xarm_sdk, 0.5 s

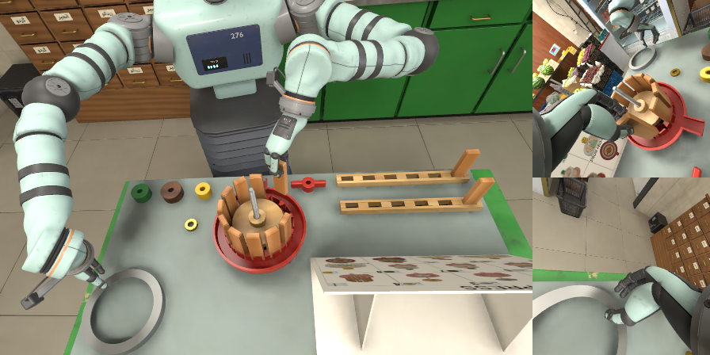R 612 -346 60, 24 17 -96, -78 -55 -29, 31, tips 13 17 105, 20 61 105, 6 61 105. L 505 72 200, 0 0 -100, -78 63 0, 8, tips 13 -29 105, 20 -49 106, 5 -50 106. Base. Camera 892 25 686, -60 2 -80, 15 98 -8
right.set_servo_cartesian([611.7, -346.3, 59.7, -163.2, 0.1, -54.9])
right.set_gripper_position(327)
right.move_thumb(12.7, 17.3, 104.6)
right.move_index(20.3, 61.0, 105.3)
right.move_middle(5.6, 61.0, 105.1)
left.set_servo_cartesian([504.8, 71.6, 199.8, 179.8, 0.1, -128.8])
left.set_gripper_position(85)
left.move_thumb(12.6, -28.7, 104.9)
left.move_index(20.3, -48.8, 106.0)
left.move_middle(5.3, -50.1, 105.7)
base.move(0.0, 0.0, 0.0)

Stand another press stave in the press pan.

right.set_servo_cartesian([611.7, -346.0, 59.8, -163.1, 0.1, -55.0])
right.set_gripper_position(325)
right.move_thumb(12.5, 16.9, 104.5)
right.move_index(20.2, 61.3, 105.3)
right.move_middle(5.6, 60.9, 105.1)
left.set_servo_cartesian([501.9, 53.1, 179.6, 180.1, -0.2, -129.6])
left.set_gripper_position(0)
left.move_thumb(13.4, -37.3, 102.5)
left.move_index(19.3, -44.5, 104.6)
left.move_middle(5.1, -47.0, 104.3)
base.move(0.1, -0.1, 0.0)
